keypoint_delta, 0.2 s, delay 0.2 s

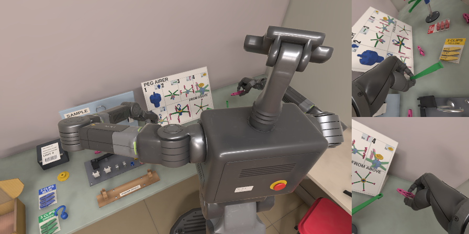R 383 726 996, -30 94 19, -26 -27 93, 8, tips 16 30 124, 16 63 126, 7 44 67, -10 42 59, -22 41 54. L -115 820 780, -1 100 -1, -69 -1 -73, 0, tips 15 -36 124, 16 -56 125, 7 -45 63, -10 -43 56, -22 -42 51. Base. Camera 1709, 1 68 73, 100 -1 0

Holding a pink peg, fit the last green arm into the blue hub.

R497500501498497507502502492t500505499i500494498m500500499l500500500 L497501501501501499501501499t502485494i503514494r500500500l500500500 B496492491
